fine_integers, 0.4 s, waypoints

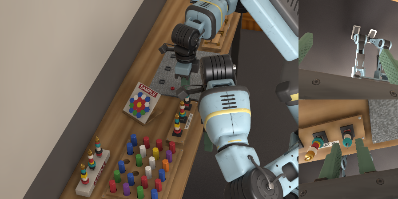R 524 -60 928, 0 0 -100, 1 -100 0, 25. L 355 293 1093, 0 0 -100, 0 -100 0, 110. Base. Camera 187 1230 2040, 26 -71 -66, -95 -30 -5
52357,-5993,92818,-31371,-108,0,2496,35533,29343,109296,31399,21,-8,11000,0,0,0

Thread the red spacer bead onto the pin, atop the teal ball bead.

56862,-11361,91994,-31379,1095,16,2496,35537,29339,109290,31400,23,-7,11000,-21,6,-2
